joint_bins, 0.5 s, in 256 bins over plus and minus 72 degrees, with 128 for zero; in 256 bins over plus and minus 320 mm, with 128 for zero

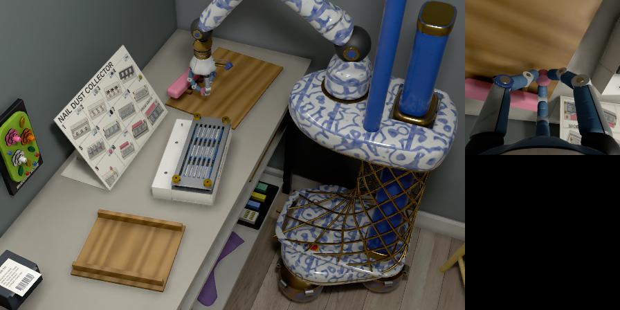R joints -11 45 -6 99 7 35 -69, 544 55 82, 2 -1 -100, 33 94 0, 18, tips 0 -15 146, 15 9 146, -16 9 146. Torso joints 581. Base. Camera -220 1583 1462, 28 -65 -71, -92 -39 -1

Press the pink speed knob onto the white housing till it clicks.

107 133 128 109 126 142 150 6 128 128 128 128 128 128 128 128 128 128 128 128 128
